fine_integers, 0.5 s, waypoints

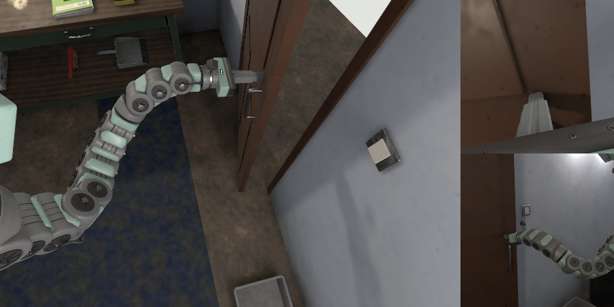R 815 195 1190, 95 -24 -20, -25 -97 0, 0. Base. Camera 460 -243 1916, 20 31 -93, 89 -44 4
81479,19523,119026,23019,-2954,18752,0,0,0,0

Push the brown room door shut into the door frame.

90327,15734,119143,23147,-2713,18865,30,-17,-6,-1
